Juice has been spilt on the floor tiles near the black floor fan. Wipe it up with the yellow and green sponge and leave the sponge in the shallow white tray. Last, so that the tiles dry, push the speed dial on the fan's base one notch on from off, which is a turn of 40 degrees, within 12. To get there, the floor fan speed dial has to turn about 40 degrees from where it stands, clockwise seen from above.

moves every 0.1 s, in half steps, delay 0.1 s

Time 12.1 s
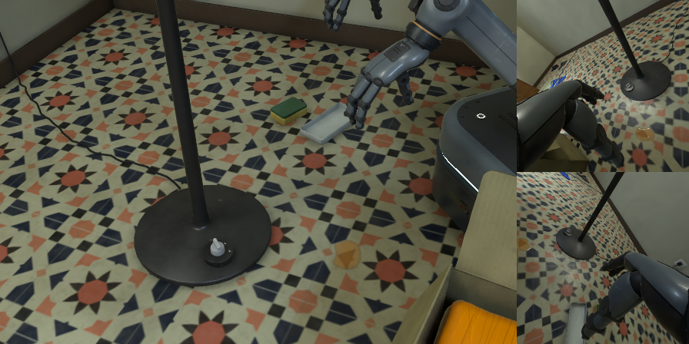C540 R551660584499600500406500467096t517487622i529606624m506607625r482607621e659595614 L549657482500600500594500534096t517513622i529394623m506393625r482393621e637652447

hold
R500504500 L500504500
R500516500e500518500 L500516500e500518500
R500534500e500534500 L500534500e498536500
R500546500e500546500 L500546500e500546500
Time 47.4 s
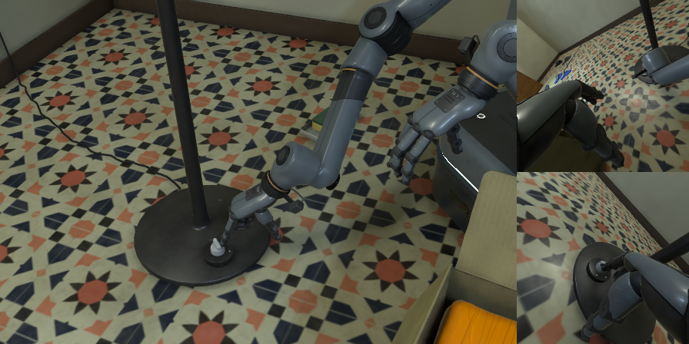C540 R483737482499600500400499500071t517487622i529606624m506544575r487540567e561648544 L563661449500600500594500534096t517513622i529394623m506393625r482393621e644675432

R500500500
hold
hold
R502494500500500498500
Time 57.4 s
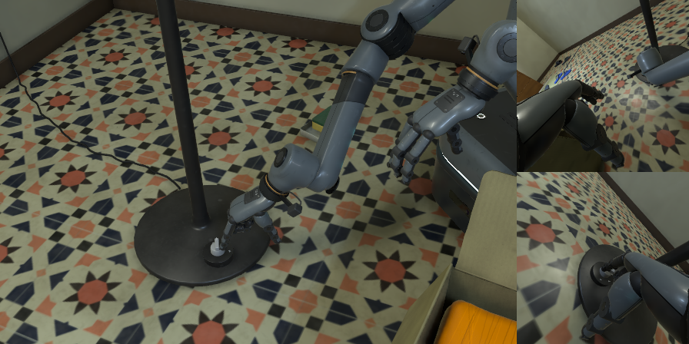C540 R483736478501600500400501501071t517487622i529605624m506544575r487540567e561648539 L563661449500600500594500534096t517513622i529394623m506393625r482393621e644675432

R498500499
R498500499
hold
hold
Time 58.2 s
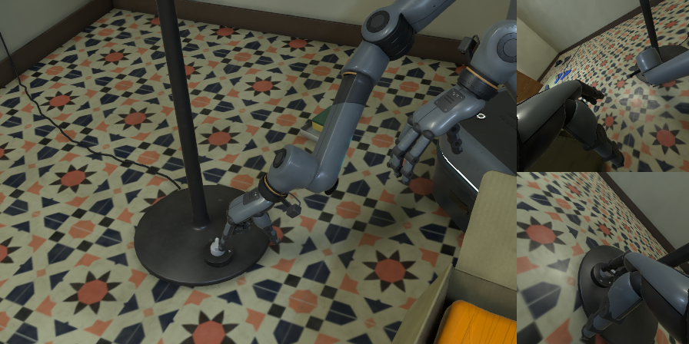C540 R482736477500600500400500501070t517487622i529605624m506544575r487540567e562648538 L563661449500600500594500534096t517513622i529394623m506393625r482393621e644675432

hold
hold
hold
hold
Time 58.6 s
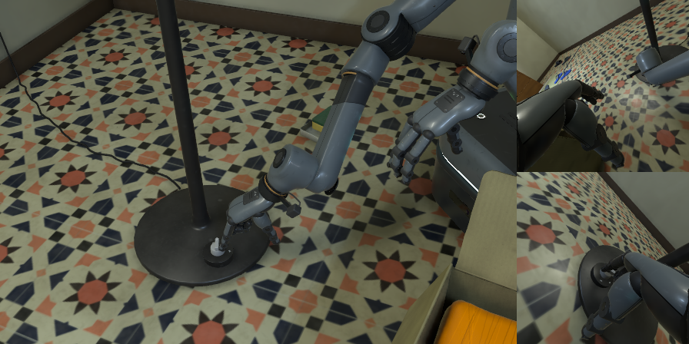C540 R482736477500600500400500501070t517487622i529604624m506544575r487540567e562648538 L563661449500600500594500534096t517513622i529394623m506393625r482393621e644675432

hold
hold
hold
hold
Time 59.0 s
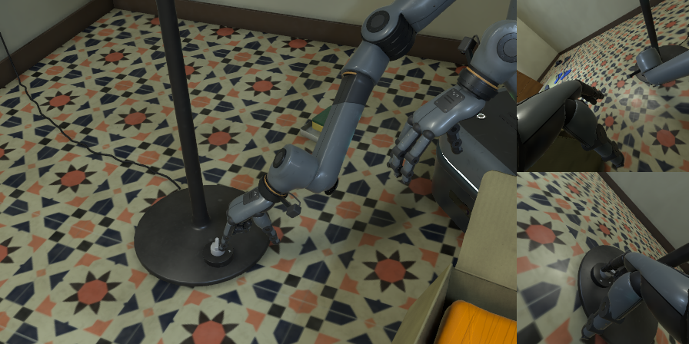C540 R482736477500600500400500501070t517487622i529604624m506544575r487540567e562648538 L563661449500600500594500534096t517513622i529394623m506393625r482393621e644675432

hold
hold
hold
hold
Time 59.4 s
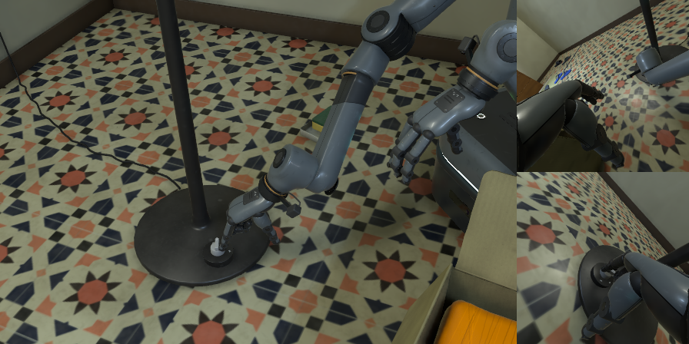C540 R482736477500600500400500501070t517487622i529604624m506544575r487540567e562648538 L563661449500600500594500534096t517513622i529394623m506393625r482393621e644675432

hold
hold
hold
hold
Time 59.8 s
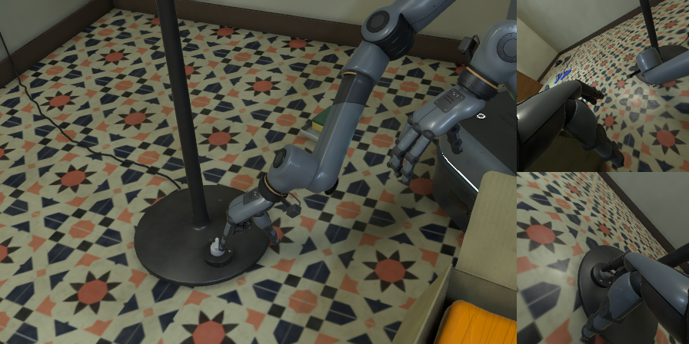C540 R482736477500600500400500501070t517487622i529604624m506544575r487540567e562648538 L563661449500600500594500534096t517513622i529394623m506393625r482393621e644675432

hold
R498500500
R496498501
hold
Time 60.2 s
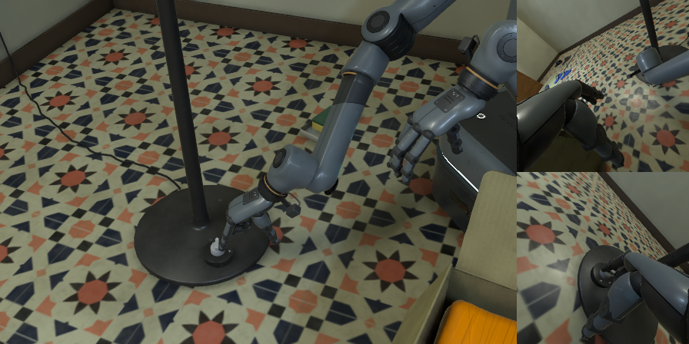C540 R482736478500600500400500501070t517487622i529604624m506544575r487540567e562648538 L563661449500600500594500534096t517513622i529394623m506393625r482393621e644675432

R497500503
Ri500503499
hold
hold
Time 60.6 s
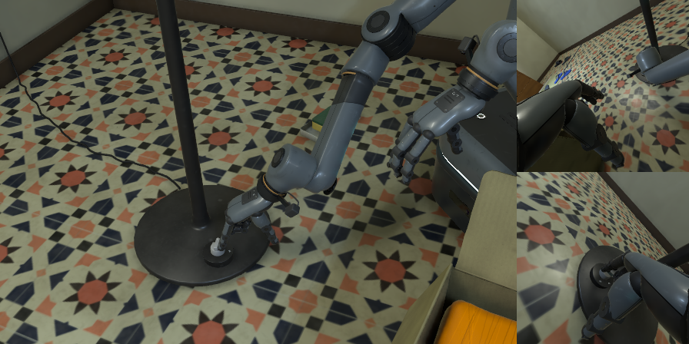C540 R482736478500600500400500501070t517487622i529604624m506544575r487540567e562648538 L563661449500600500594500534096t517513622i529394623m506393625r482393621e644675432

Ri500503499
hold
hold
hold
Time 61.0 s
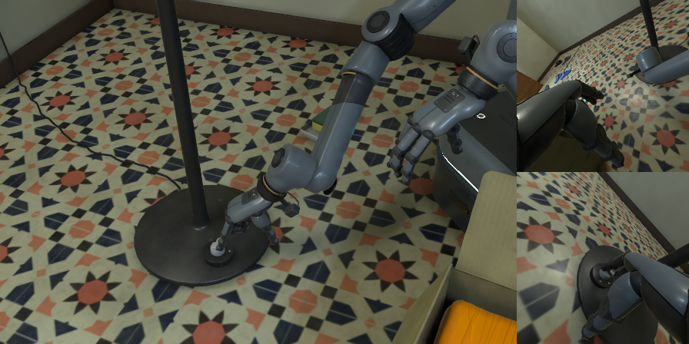C540 R482736478501600500400501501071t517487622i529606623m506544575r487540567e562648538 L563661449500600500594500534096t517513622i529394623m506393625r482393621e644675432

hold
Ri500499500
Ri500498501
hold
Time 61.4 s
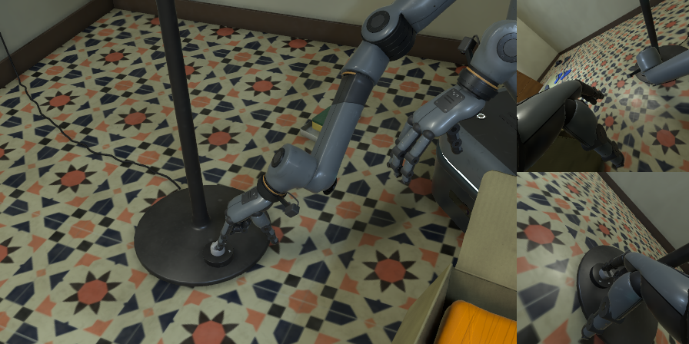C540 R481736478500600500400500501071t517487622i529606623m506544575r487540567e562648538 L563661449500600500594500534096t517513622i529394623m506393625r482393621e644675432

hold
hold
hold
hold
